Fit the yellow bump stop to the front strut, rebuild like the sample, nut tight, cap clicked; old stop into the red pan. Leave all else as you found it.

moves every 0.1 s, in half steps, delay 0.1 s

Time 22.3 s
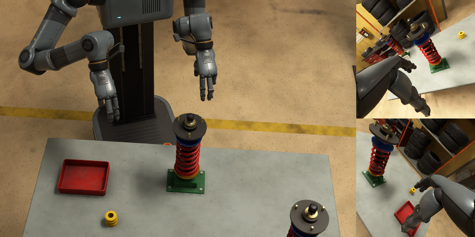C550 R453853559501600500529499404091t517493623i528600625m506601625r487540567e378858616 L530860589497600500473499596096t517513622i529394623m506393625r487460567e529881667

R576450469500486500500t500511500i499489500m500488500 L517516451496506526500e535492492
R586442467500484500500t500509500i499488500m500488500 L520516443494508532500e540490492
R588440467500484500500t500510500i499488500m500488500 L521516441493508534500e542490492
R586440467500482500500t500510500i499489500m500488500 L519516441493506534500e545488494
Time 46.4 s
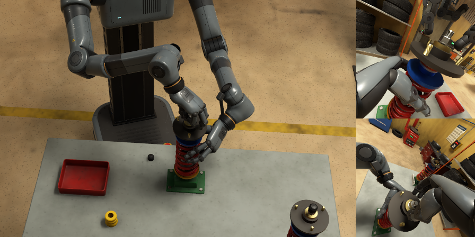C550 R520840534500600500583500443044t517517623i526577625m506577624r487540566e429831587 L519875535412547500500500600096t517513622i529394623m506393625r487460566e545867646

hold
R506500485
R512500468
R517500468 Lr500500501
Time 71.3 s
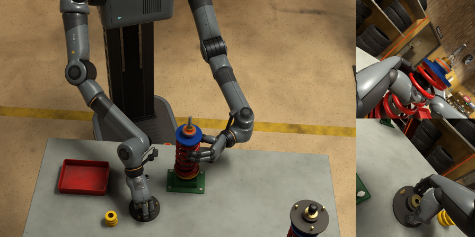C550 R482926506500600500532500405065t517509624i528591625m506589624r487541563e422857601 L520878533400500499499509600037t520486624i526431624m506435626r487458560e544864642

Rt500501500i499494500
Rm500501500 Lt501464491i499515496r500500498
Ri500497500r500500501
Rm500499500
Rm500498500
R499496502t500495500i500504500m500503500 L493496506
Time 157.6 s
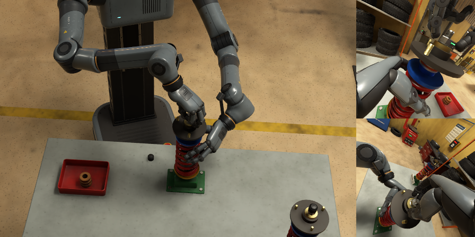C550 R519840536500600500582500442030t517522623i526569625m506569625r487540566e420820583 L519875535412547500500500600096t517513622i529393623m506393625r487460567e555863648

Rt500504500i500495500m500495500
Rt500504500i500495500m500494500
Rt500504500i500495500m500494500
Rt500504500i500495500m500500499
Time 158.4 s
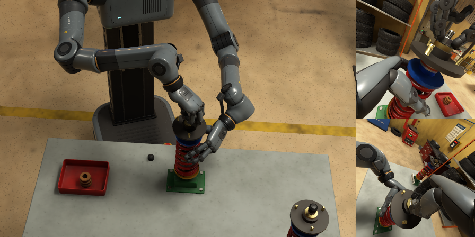C550 R519840536500600500582500442016t517531624i525563624m506564624r487540566e420820583 L519875535412547500500500600096t517513622i529393623m506393625r487459567e555863648

R500500500500512500500t502521492i499488496m500489495r500501498
R500500500500528500500t505535483i498480492m500481491r500500497
R500498500500546500500t506540479i498478491m500479490r500500497
R501498498500560500500r500500497
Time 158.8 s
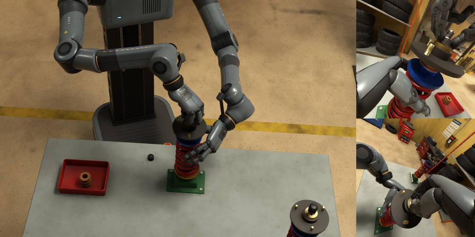C550 R519840536500600500576500434011t516534622i525560624m506562624r487540565e420821583 L519875535412547500500500600096t517513622i529393623m506393625r487459567e555863648

R499498497500566500500t508539479m500479490r500500497
R497498497500568500500t510539478m500479489r500500497
R497498497499570502500i499482492r500500497
R495498496499568502500
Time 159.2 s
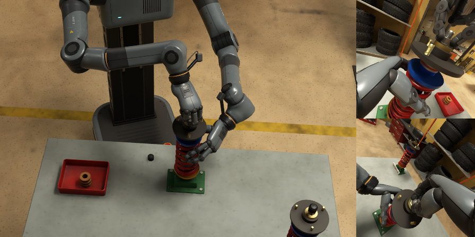C550 R520840536500600500532500405010t512535622i525558623m506563624r487540560e429820584 L520875535412547500500500600096t517513622i529393623m506393625r487459567e555863648

R494498498500556500500t513539478r500501498
R493498497500542500500t512532485i499486494m500482491
R490496498500524500500t506513496i500494498m500493497r500499500 L494498500
Rt502500500i500500499m500501500r500499501
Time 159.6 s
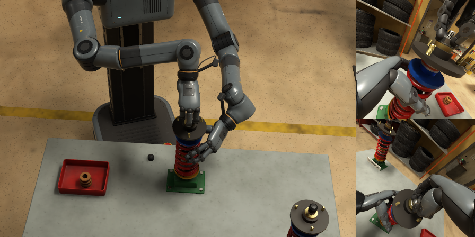C550 R520840536500600500499500400009t509535622i525558623m506563624r487541558e435819585 L520875535412547500500500600096t517513622i529393623m506393625r487459567e555863648

Rt501499500i500500499m500503501
R497498501t501499500i500500499m500504501 L500500500
Rt501499500i500501500
Rt501495500i500503500m500505500r500500501
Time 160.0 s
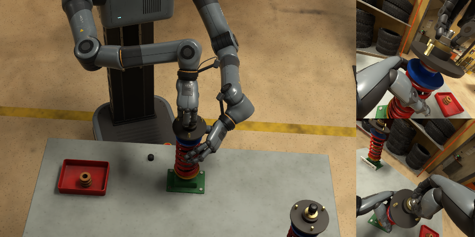C550 R519840535500600500494500400015t511532622i525562624m506565624r487540559e436819585 L519875535412547500500500600096t517513622i529393623m506393625r487459567e555863648

Rt504489501i501509501m500507500r500500504 L499498502
Rt504491501i501511501m500505500r500500505 Lr500501500
R502500501t504495501i501506501m500502500r500500505
R502498501i500501500r500500504 L500500500
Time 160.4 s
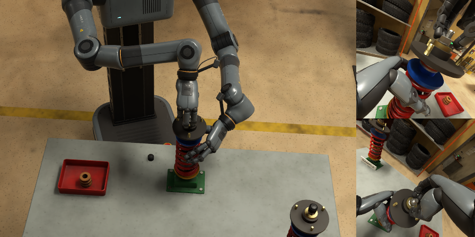C550 R519840535500600500494500400031t514523623i526570624m506571625r487540563e436819585 L519875535412547500500500600096t517513622i529393623m506393625r487459567e555863648

R502492501500490500500t501497500i500501500m500502500e491490496
R499482502500478500500t501498500
R496472500500464500500i500502500m500502500
R498466499500456500500
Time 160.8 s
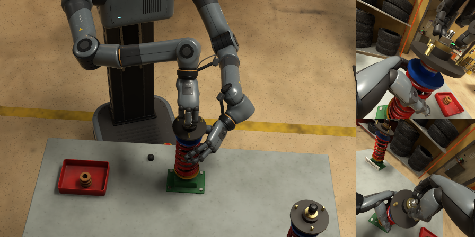C550 R519837536500600500505500400037t516520624i526573625m506573625r487540566e433817584 L520875535412547500500500600096t517513622i529393623m506393625r487460567e555863648

R500470500500462500500
R500478500500472500500
R502488501500484500500
hold
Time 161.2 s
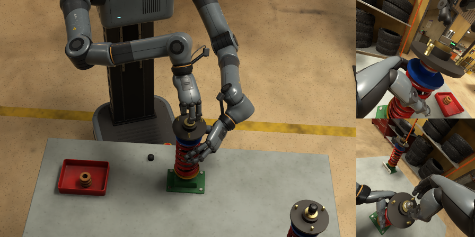C550 R519831536500600500531500405037t517520624i526574625m506574625r487540566e429816583 L520875535412547500500500600096t517513622i529393623m506393625r487460567e555863648

hold
hold
hold
R488486508i500499500m500499500
R473478520500498500500
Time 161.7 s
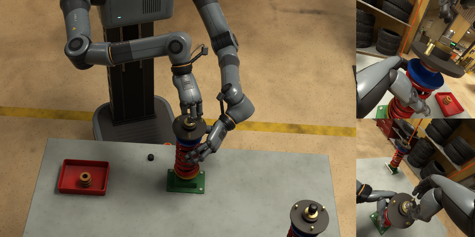C550 R519831536500600500531500405037t517520624i526574625m506574625r487540566e429816583 L520875535412547500500500600096t517513622i529393623m506393625r487460567e555863648

R450492534 L497498501
R433516547
R427540551t500501500e421542506
R431560546502500501500e420544512
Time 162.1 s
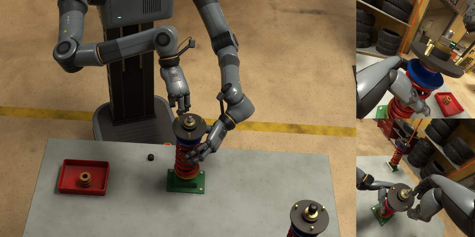C550 R508831544500600499532499405037t517520624i526573625m506573625r487540566e419820583 L519875535412547500500500600096t517513622i529393623m506393625r487460567e555863648

R441578542502498501500e426548519 Lr500499500
R450586536
R455592532
R463596529
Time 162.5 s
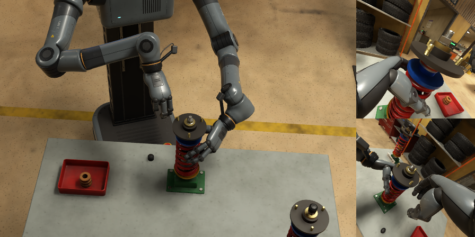C550 R494851553500600499533499406036t517521624i526573625m506573625r487540566e400833588 L519875535412547500500500600096t517513622i529393623m506393625r487459566e555863648

R470600523
R473602520502498501500
R476602517e463532529
R480602514
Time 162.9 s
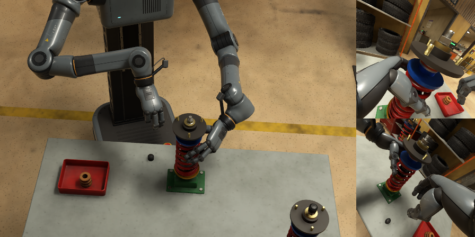C550 R489870557500600500534500406036t517521624i526573625m506573625r487540566e393840594 L519875535412547500500500600096t517513622i529393623m506393625r487459567e555863648

R483602511500498500500
R487604510
R490606509
R493604506e497530525 Lr500501501
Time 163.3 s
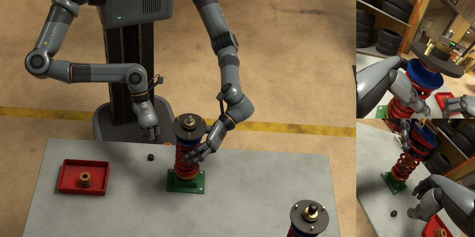C550 R486895559500600500535500406036t517521624i526573625m506573625r487540566e387849601 L519875535412547500500500600096t517513622i529393623m506393625r487459567e555863648

R494598504e501526520
R495590502498498499500e504526519
R497570503
R497546503500500500500
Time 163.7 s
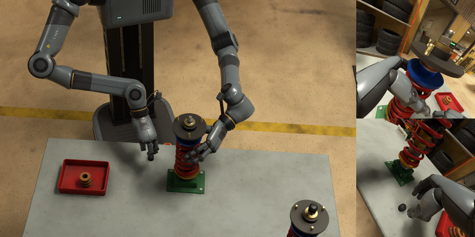C550 R485913560500600500536500407036t517521624i526573625m506573625r487540566e388854605 L519875535412547500500500600096t517513622i529393623m506393625r487460567e555863648

R497522501 Lr500500499
hold
Lr500499499
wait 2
R506512502
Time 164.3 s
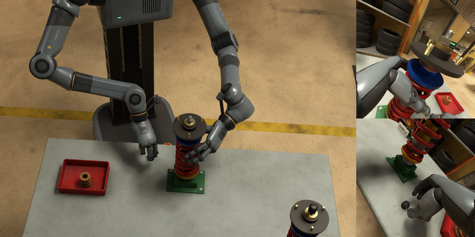C550 R484917560500600500535500406036t517521624i526573625m506573625r487540566e388856606 L519875535412547500500500600096t517513622i529393623m506393625r487460566e555863648

R510526506 Lr500500501
R510532506
R505532504t500503500i500497500m500497500
R501528503t500505500i500495500m500495500
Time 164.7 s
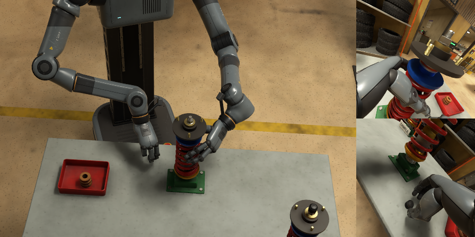C550 R486922561500600500535500406036t517521624i526573625m506573625r487540566e390858607 L519875535412547500500500600096t517513622i529393623m506393625r487459567e555863648

R499524502t500505500i500495500m500495500
R500514500t500505500i500495500m500495500
R500506500t500504500i500495500m500495500
Rt500504500i500495500m500495500
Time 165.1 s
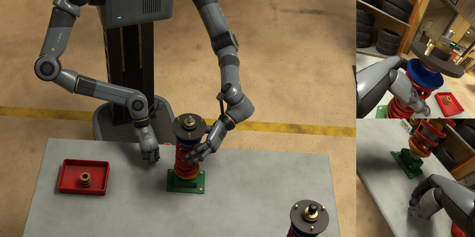C550 R486927561500600500535500406023t517527624i525567625m506566625r487540566e392860608 L519875535412547500500500600096t517513622i529393623m506393625r487459567e555863648

Rt500504500i500495500m500495500 Lr500501500
Rt500499500i500495500m500499500
Rt500502500i500499500m500499500
Rt501509498i500497499m500496498r500500499
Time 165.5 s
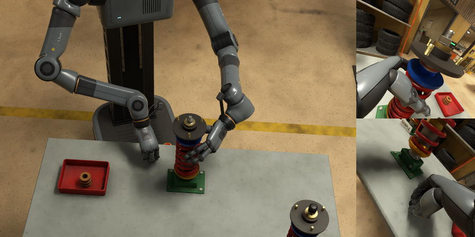C550 R486927561500600500535500406018t517528624i525562625m506563625r487540566e392860608 L519875535412547500500500600096t517513622i529393623m506393625r487460567e555863648

Rt501515496i500495498m500494497r500500497
Rt501514496m500493497
Rt501514496i499493498r500500497
R500498500m500493498r500500497 Lr500499500
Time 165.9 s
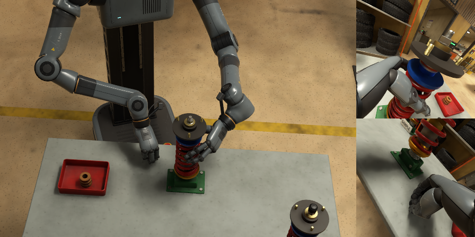C550 R486927561500600500535500406015t517530624i525562625m506562624r487540564e391860608 L519875535412547500500500600096t517513622i529393623m506393625r487460567e555863648

R500482500r500500497
R500460500r500500497e492482488
R502434501500498500500e486472482
R503414499500496500500m500493497r500501497e485468479
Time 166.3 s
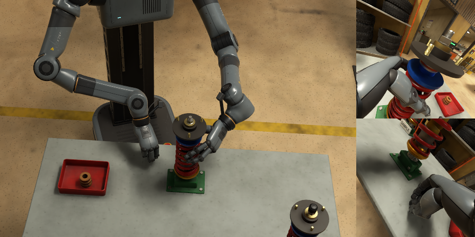C550 R486923561500600500535500406015t517530624i525561625m506562625r487540560e391858607 L519875535412547500500500600096t517513622i529393623m506393625r487460567e555863648

R503402497500494500500e485466477
R503396497500492500500t502515496m500492497e486460475
R504396495502490501500t502517495i499492498m500491497r500501499
R507396494502488501500t502519494i499491497m500490496
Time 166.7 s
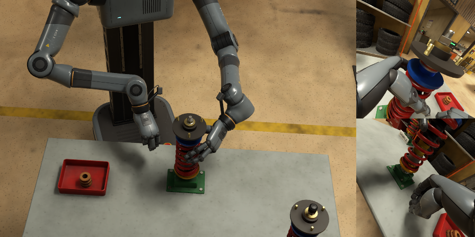C550 R487900561500600500540500408015t517530624i525561625m506562625r487541558e387849601 L519875535412547500500500600096t517513622i529393623m506393625r487459567e555863648

R509396493500488500500r500501499
R512396492500490500500r500501499
R515398489500490500500t503519494e510454469 Lr500501500
R518398488500490500500
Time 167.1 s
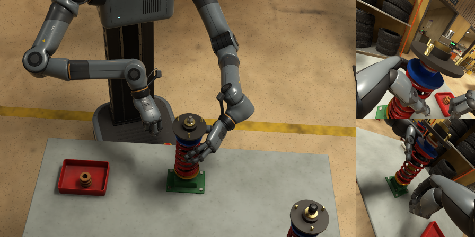C550 R489880559500600500547500411014t516530624i525561625m506562625r486542556e387842597 L519875535412547500500500600096t517513622i529393623m506393625r487459567e555863648

R521400485500490500500
R524400482500490500500
R528402477502490501500
R534406474502490501500
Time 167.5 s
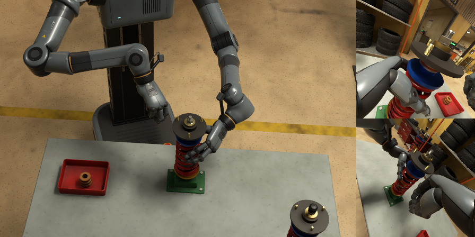C550 R494856555500600500554500416014t517530624i525561625m506562625r486543556e394831589 L519875535412547500500500600096t517513622i529393623m506393625r487460567e555863648

R540410468500490500500
R546414464498490499500e555448474 Lr500499500
R555422459498490499500
R560432455498490499500
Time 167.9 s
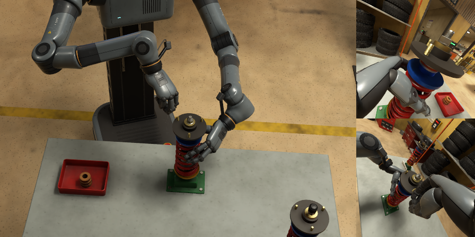C550 R503837548500600500560500420014t517530624i525561625m506562625r486543556e406820584 L519875535412547500500500600096t517513622i529393623m506393625r487460567e555863648

R566454451500490500500
R566478451500490500500
R549504461 L500500500
R528518477499496497500
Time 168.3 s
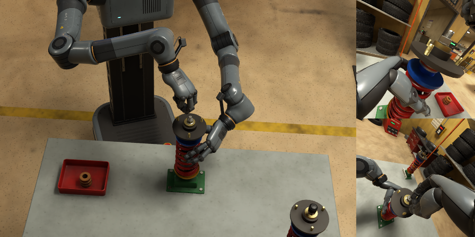C550 R515828539499600501566501425014t517530624i525561625m506562625r486543556e418814582 L519875535412547500500500600096t517513622i529393623m506393625r487459567e555863648

R511518489
hold
R498502499498500499500
hold
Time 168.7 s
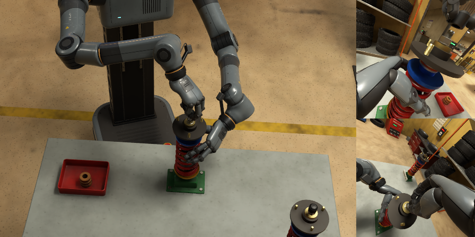C550 R519831536500600501567500426014t517530624i525561625m506562625r486543556e422815582 L519875535412547500500500600096t517513622i529393623m506393625r487459567e555863648

Lr500501500
hold
R498504499
R498510499
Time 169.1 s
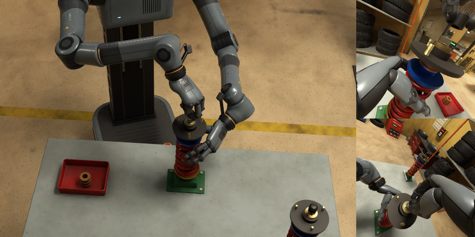C550 R519832536500600500567500426014t517530624i525561625m506562625r486543556e422815582 L519875535412547500500500600096t517513622i529393623m506393625r487460567e555863648

R497514501
R499514502
R500510500
hold
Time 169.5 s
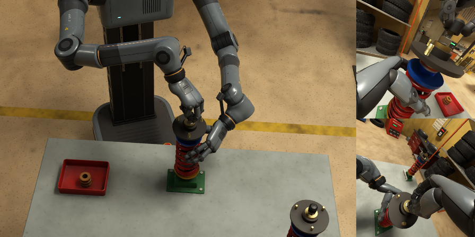C550 R519834536500600500567500426014t517530624i525561625m506562625r486543556e421816582 L519875535412547500500500600096t517513622i529393623m506393625r487460567e555863648

Lr500499500
hold
hold
R499502502t503526490i499488495m500488494
R500504500t503527490i499487495m500487494
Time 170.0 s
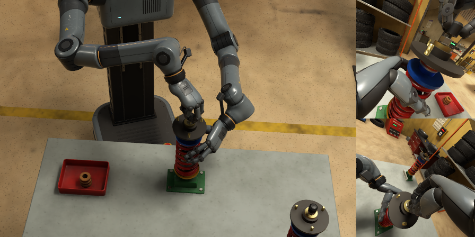C550 R519835536500600500567500426014t517531624i525561625m506562625r486543556e421817582 L519875535412547500500500600096t517513622i529393623m506393625r487459567e555863648

R498504499t501513496i500494498m500494497
Rt500499500i500500501m500500501
Rt500499500i500501500m500501500
Rt500498500i500501500m500501500
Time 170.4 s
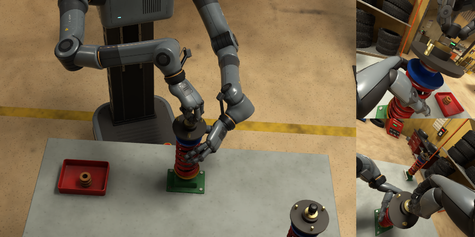C550 R519835536500600500567500426016t517530624i525562625m506563625r486543556e421817582 L519875535412547500500500600096t517513622i529393623m506393625r487459567e555863648

Rt500498500i500502499m500502499
Rt500497500i500503500m500503500
Rt500495500i501506500m500506500r500499504
Rt500497500m500504500r500497506
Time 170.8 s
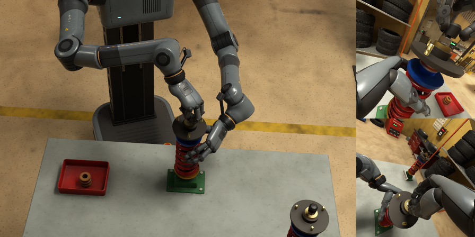C550 R519835536500600500567500426021t517527624i525565625m506565625r486543556e421817582 L519875535412547500500500600096t517513622i529393623m506393625r487459567e555863648

Rt500499500i500503500r500497507
Rr500499506
R499488502i500499500m500499500
R499468502t500502500r500501503
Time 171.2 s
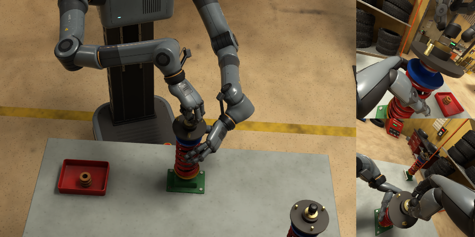C550 R519835536500600500567500426028t517525624i526569625m506569625r487540564e421817582 L519875535412547500500500600096t517513622i529393623m506393625r487459567e555863648

R497466501t500506500i500495500m500495500
R499482502i500495500m500495500
Rt500505500i499495500m500494500
Rt500505500i499494500m500494500
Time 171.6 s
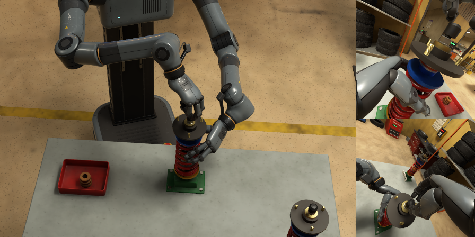C550 R519830536500600500567500426018t517530624i525564625m506564625r487541567e422815582 L519875535412547500500500600096t517513622i529393623m506393625r487459567e555863648

Rt500504500i499494500m500494500
Rt500505500i499494500m500494500
Rt500505500i499494500m500494500
Rt500505500i499494500m500494500
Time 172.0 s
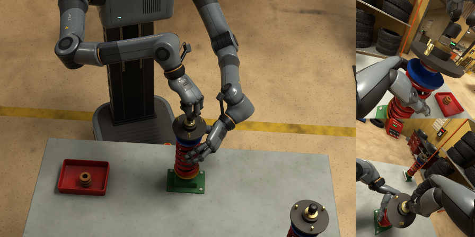C550 R519830536500600500567500426007t517534624i524558625m506558625r487541567e422815582 L519875535412547500500500600096t517513622i529393623m506393625r487459567e555863648

Rt500505500i500495500m500495500
Ri500498499m500499499
R500506500t501508498i500494498m500495498r500500499
R499514502t502517493i499490496m500492496r500500497
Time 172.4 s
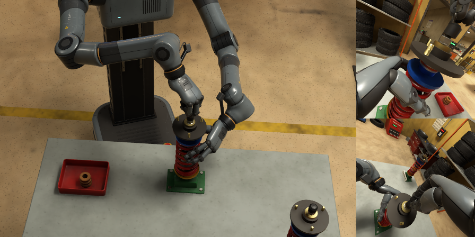C550 R519830536500600500567500426000t517540624i524553625m506552624r487541567e422815582 L519875535412547500500500600096t517513622i529393623m506393625r487459567e555863648

R499520502t502518493i499490496m500491496
R498526499t501508497i500495498m500497499r500500497
R498534499t500501499i500498499m500501500r500500497
R498540499t500501499m500501500r500500497 Lr500501500
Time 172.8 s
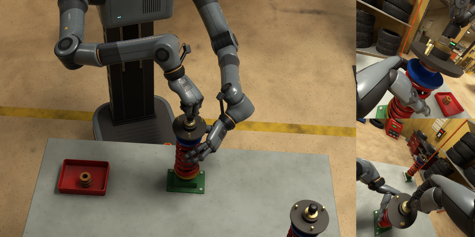C550 R519831536501600499567498426000t517542623i524552625m506549624r487541564e421816582 L520875535412547500500501600096t517513622i529393623m506393625r487459567e555863648

R496544499i500499500r500500497
R496548499r500501499
hold
R496550499
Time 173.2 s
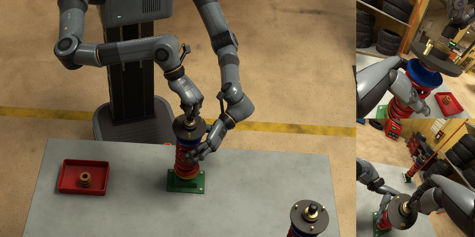C550 R519832536503600497567496426000t516540623i524551624m506549623r487541560e421817582 L520875535412547499500501600096t517513622i529393623m506393625r487460567e555863648

R496540499
R496526499
R497512497e501488498
R496498499e501486498 Lr500500501
R496494499t500500499i500502500m500502501r500500501
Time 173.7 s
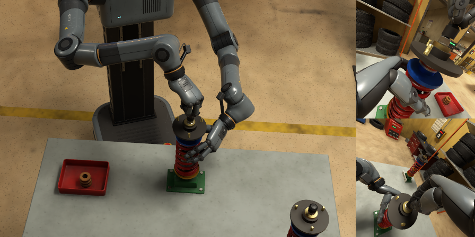C550 R519831536501600499567499426000t516540623i524551625m506550624r487542561e421815582 L519875535412547500500500600096t517513622i529393623m506393625r487460566e555863648

R498494499t500492500i501510501m500510501r500499503
Rt500484501i502517501m500517501r500499505
Rt500483501i502517500m500518500r500499505 Lr500499500
Rt500489500
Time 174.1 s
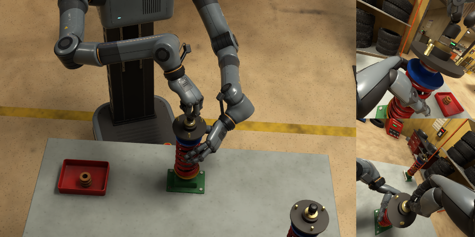C550 R519831536500600500567500426017t516530623i525564626m506563625r487540565e421814582 L519875535412547500500500600096t517513622i529393623m506393625r487460567e555863648

Rm500505500
Rt500499500i500500499
hold
R500508500
